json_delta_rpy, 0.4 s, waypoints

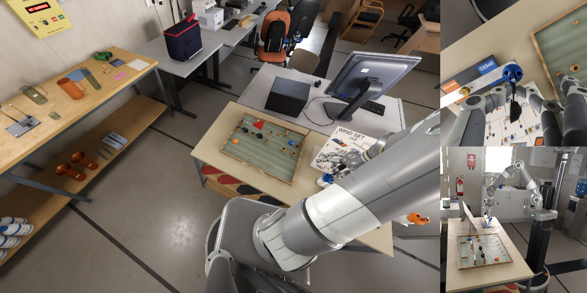R 446 -337 209, 6 3 -100, 71 70 6, 4, tips 0 -14 175, 30 95 176, 0 13 177, -30 94 176. Base. Camera 7 174 925, 52 14 -85, 25 -97 0

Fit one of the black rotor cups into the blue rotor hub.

{"arm": {"position": {"x": -0.7, "y": 0.6, "z": -6.9}, "rotation": {"roll": 0.1, "pitch": -0.5, "yaw": 0.0}, "grip": 0.00, "thumb": {"thumb_x": 0.0, "thumb_y": 16.3, "thumb_z": -7.4}, "index": {"index_x": 0.0, "index_y": 0.1, "index_z": -0.1}, "middle": {"middle_x": 0.0, "middle_y": -27.0, "middle_z": -14.0}, "ring": {"ring_x": 0.0, "ring_y": 0.1, "ring_z": -0.1}}}
